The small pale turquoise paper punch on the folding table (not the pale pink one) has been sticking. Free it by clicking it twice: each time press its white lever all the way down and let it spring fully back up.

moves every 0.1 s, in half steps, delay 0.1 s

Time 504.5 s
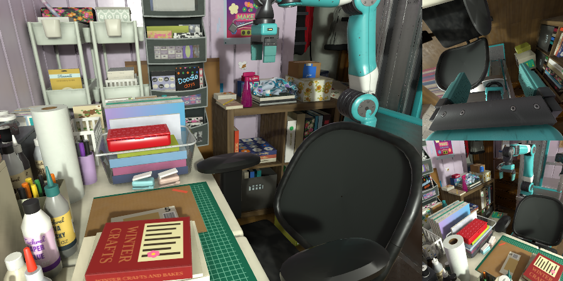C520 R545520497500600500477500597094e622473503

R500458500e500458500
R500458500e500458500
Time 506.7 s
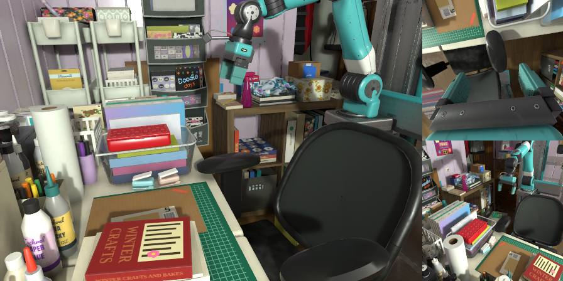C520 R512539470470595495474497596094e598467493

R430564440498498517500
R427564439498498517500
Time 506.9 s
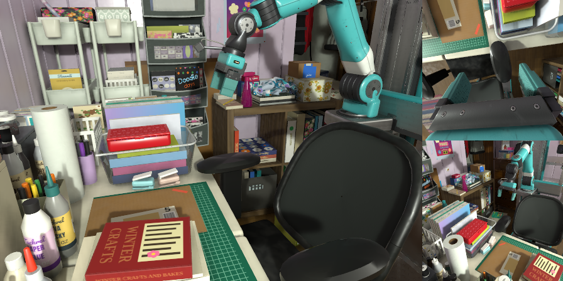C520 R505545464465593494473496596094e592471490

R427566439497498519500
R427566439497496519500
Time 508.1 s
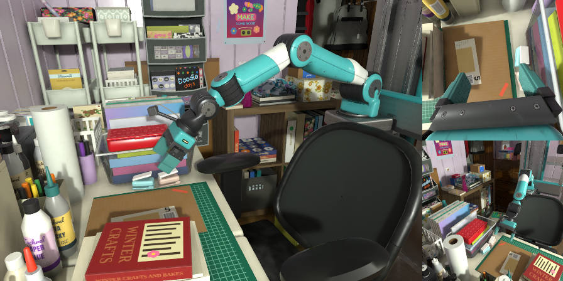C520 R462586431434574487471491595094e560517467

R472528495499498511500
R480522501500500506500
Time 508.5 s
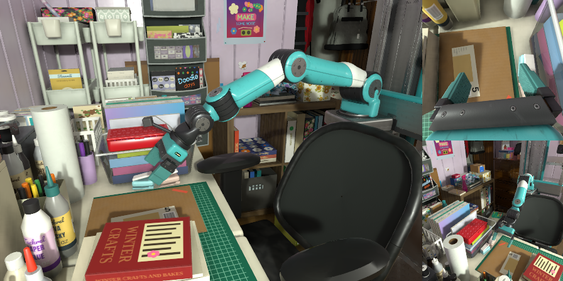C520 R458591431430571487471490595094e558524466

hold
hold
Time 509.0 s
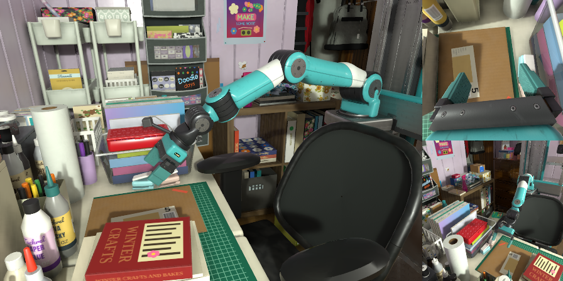C520 R457591432430570487471490595094e557526467

R474520532
R475528532498500501500
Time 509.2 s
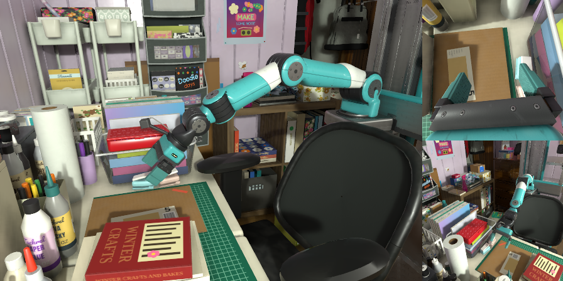C520 R454593434430570487471490595094e555529469

R480528524
R487528514
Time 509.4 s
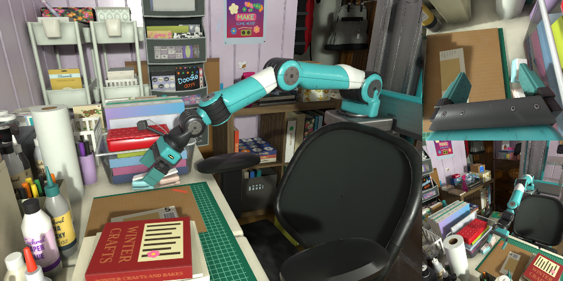C520 R452596438430570486471490595094e554533471

R494522508
R497522503
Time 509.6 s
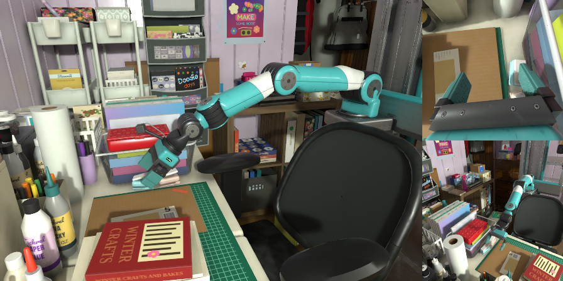C520 R450599439430570486471490595094e553535471

R498524501
R500524500
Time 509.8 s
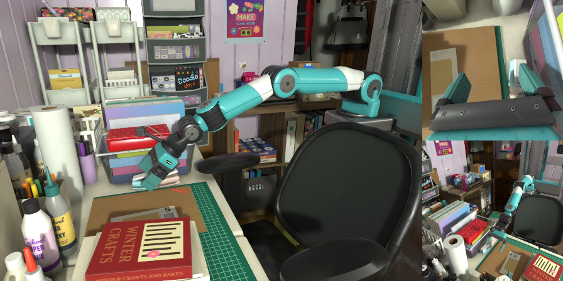C520 R450601439430570486471490595094e553537471

R502522499
R502520499
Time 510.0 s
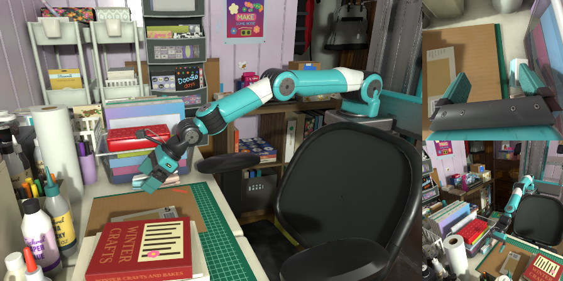C520 R450603439430570486471490595094e553539471

R501516498
hold
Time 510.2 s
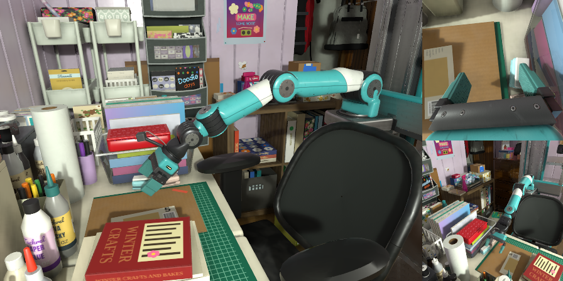C520 R450604439429569486471490595094e553539471

R502514501499500498500
R502514501
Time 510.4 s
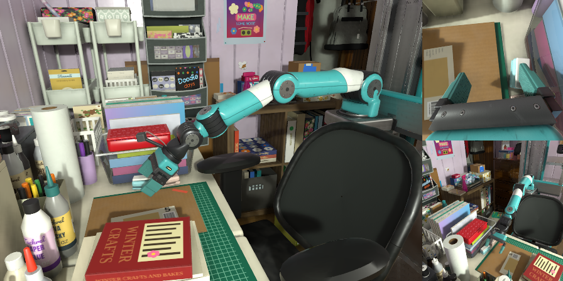C520 R450604439429569487471489595094e553540471

hold
R502512499
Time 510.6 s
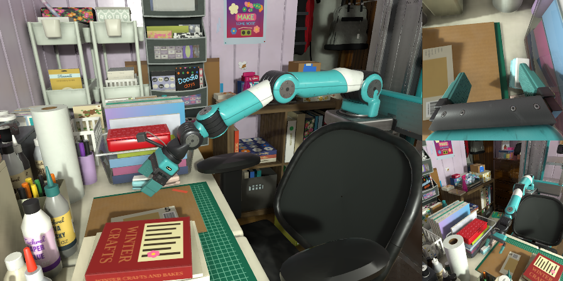C520 R450604439429569487471488595094e553540471

R502502501
R502490501
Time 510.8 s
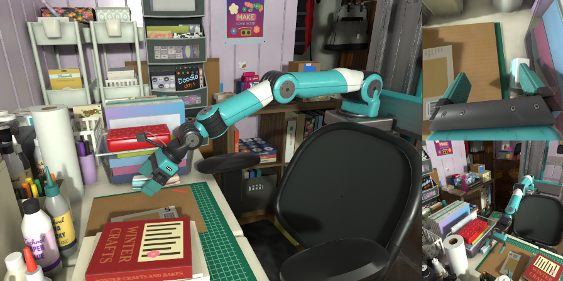C520 R450604439429569487471489595094e553539471

R500480500
R500478500
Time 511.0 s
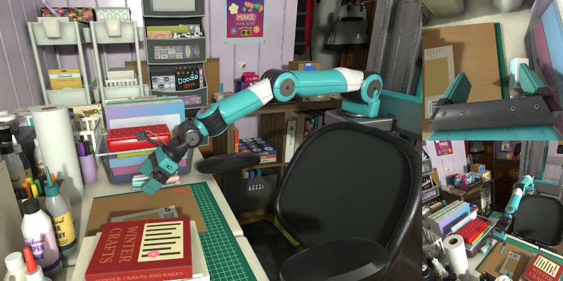C520 R450602439429570487471489595094e553537471

R500486500
R500490500
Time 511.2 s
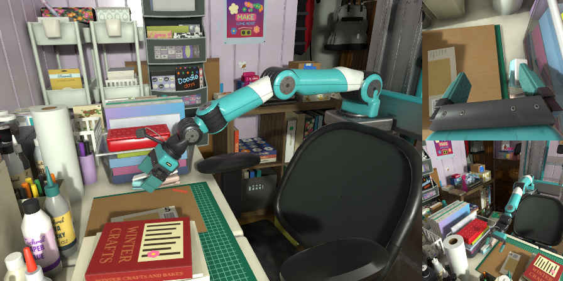C520 R450600439430570486471490595094e553536471

R500500500
R500508500
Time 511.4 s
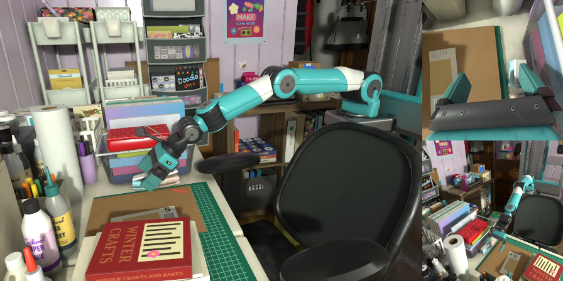C520 R450600439430570486471490595094e553536471

R500516500
R500518500
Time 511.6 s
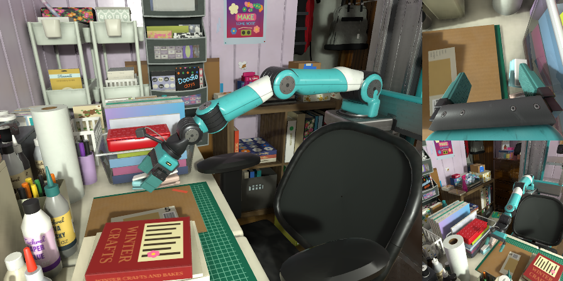C520 R450601439430570486471490595094e553537471

R500520500
R502522499
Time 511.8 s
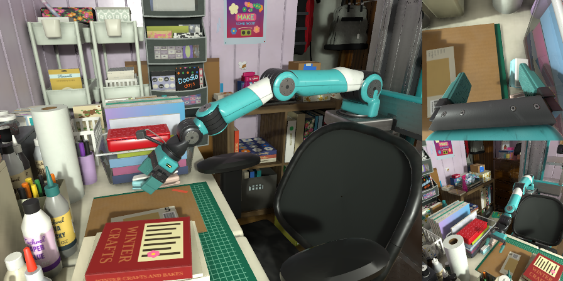C520 R450603439430570486471490595094e553539471

R502518499
R502516499
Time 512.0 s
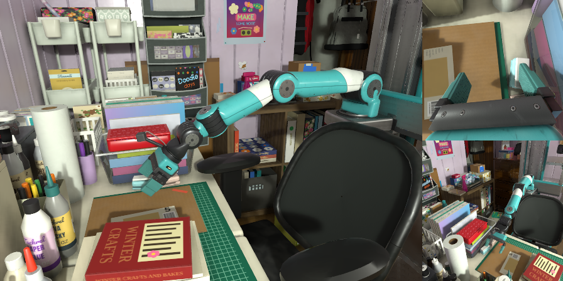C520 R450604439429569486471489595094e553539471

hold
R502516499
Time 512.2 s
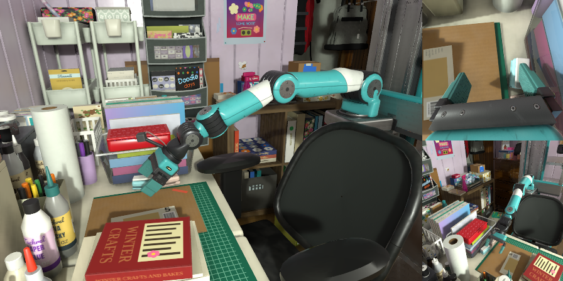C520 R450604439429569487471489595094e553540471

hold
hold
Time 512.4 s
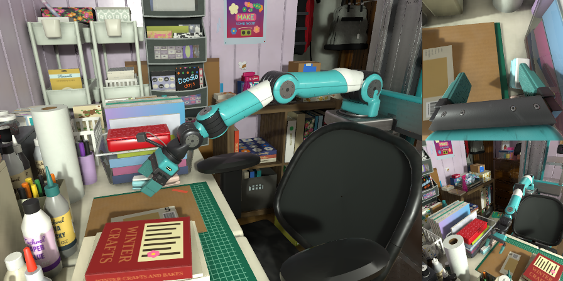C520 R450604439429569487471488595094e553540471

R502506501
R502496501
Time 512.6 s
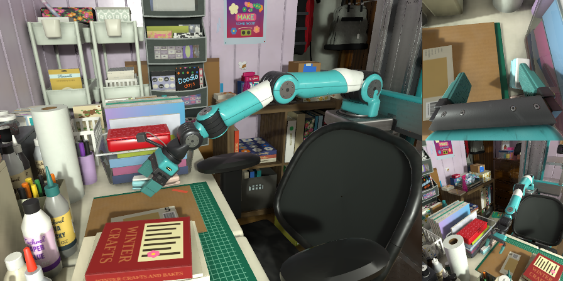C520 R450604439429569487471488595094e553540471

R502482501
R502470499
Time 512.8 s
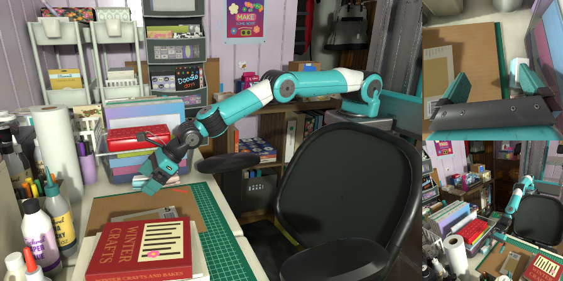C520 R450602439429570487471489595094e553538471

R508466492
R516460481
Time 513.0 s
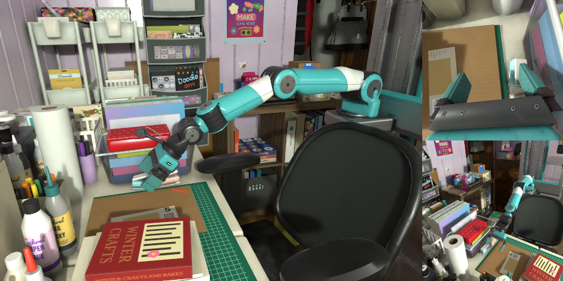C520 R451599439430570486471490595094e553534471

R529452469
R537444461
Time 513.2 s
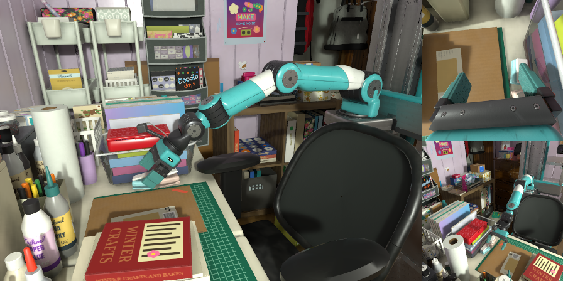C520 R454594436430570486471490595094e555528469

R542440457
R543440461
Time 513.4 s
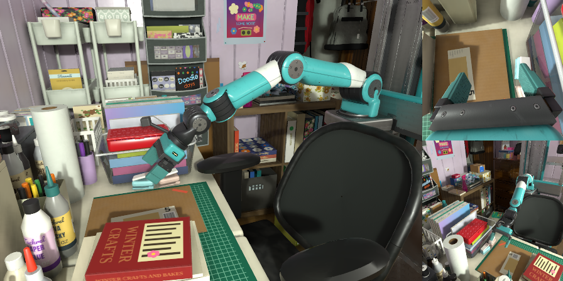C520 R458588431430570486471490595094e558521467

R539444469
R532452475
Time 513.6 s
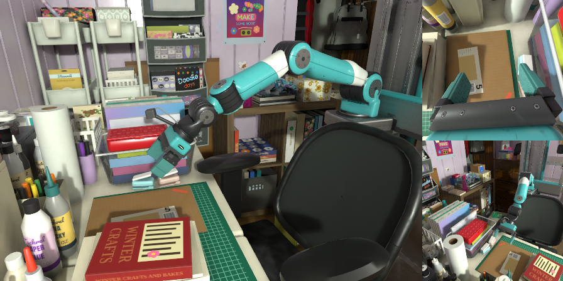C520 R462582428430570486471490595094e562515465

R524462483
R519470485
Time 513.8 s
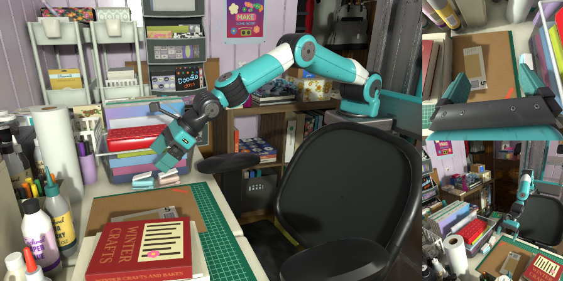C520 R465577426430570486471490595094e564511464

hold
R501494498
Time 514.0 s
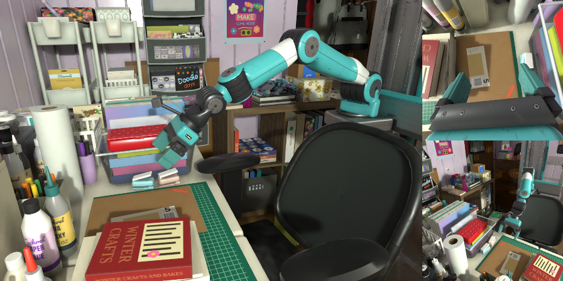C520 R466576425430570486471490595094e565510464

hold
hold
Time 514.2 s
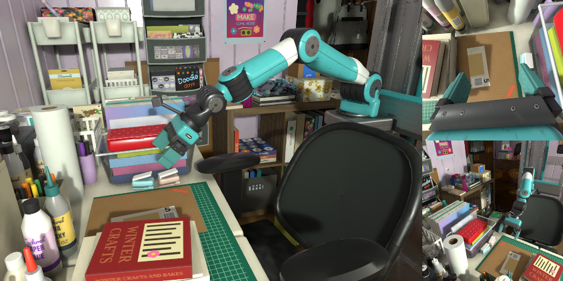C520 R466575425430570486471490595094e565510464

hold
hold
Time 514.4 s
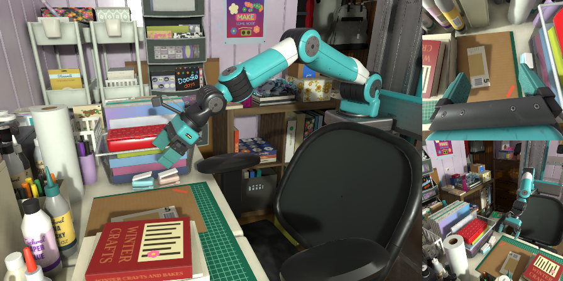C520 R466575425430570486471490595094e565510464

hold
hold
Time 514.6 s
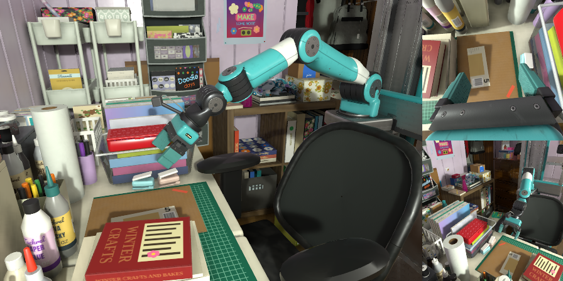C520 R466575425430570486471490595094e565510464

hold
